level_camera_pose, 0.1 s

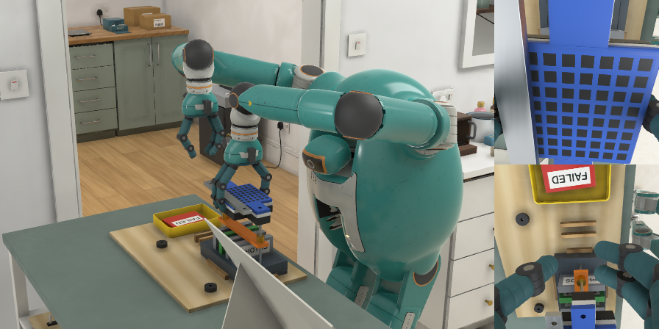R -113 557 1739, 1 100 0, 86 -1 51, 30, tips 0 -24 145, 12 23 146, -12 23 146. L -15 625 1580, -4 100 -2, 87 4 49, 95, tips 0 58 146, 12 -54 146, -12 -54 146. Base. Camera 797, 0 32 95, 100 0 0
R472639685501600500586499551030t500500500i500500500m500500500 L496656645496600498587504549095t500500500i500500500m500500500 B500500500

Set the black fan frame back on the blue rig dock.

L497657645496600498587504549081t500487501i500509500m500510501
